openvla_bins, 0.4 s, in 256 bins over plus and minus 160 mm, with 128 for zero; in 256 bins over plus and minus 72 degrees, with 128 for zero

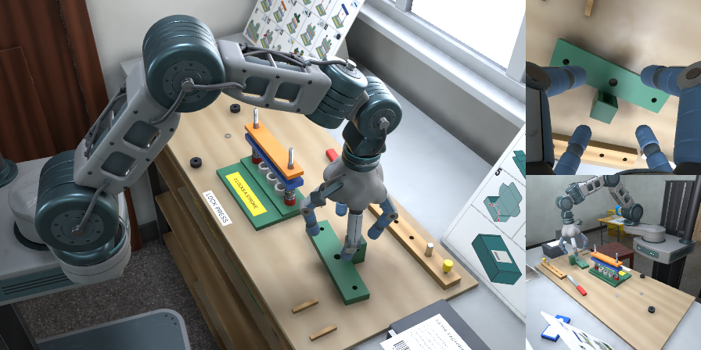R 145 97 991, -6 75 66, 2 -66 75, 85, tips 0 -52 158, 52 0 157, 0 52 158, -52 0 157. Base. Camera 826, -2 -75 -66

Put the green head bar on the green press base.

125 136 133 128 144 138 135 128 128 128 128 128 128 128 128 128 128 128 128 128 128 128
